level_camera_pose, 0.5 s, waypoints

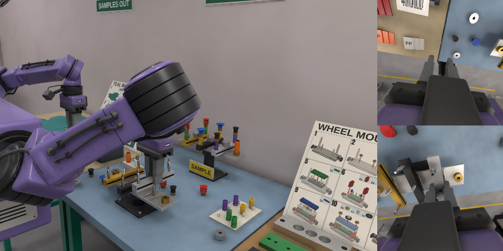R -81 361 746, 0 100 0, 73 0 -68, 19. L -386 306 991, 0 100 0, 73 0 -68, 28. Base. Camera 477, 1 27 96, 100 -4 0
R480590437500600500573500432019 L403576498500600500573500432028 B500500500

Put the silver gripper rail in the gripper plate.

R480593436500600500573500432000
